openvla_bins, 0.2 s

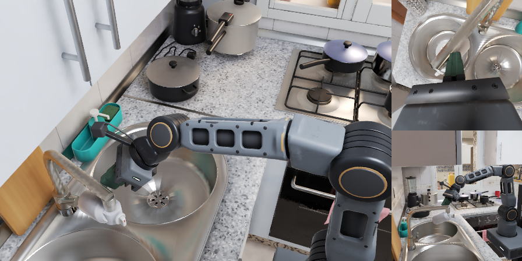R -180 107 801, -71 55 45, -9 -70 71, 0. Camera 1826, 0 -72 -69

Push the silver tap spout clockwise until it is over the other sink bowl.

111 143 112 127 124 124 3
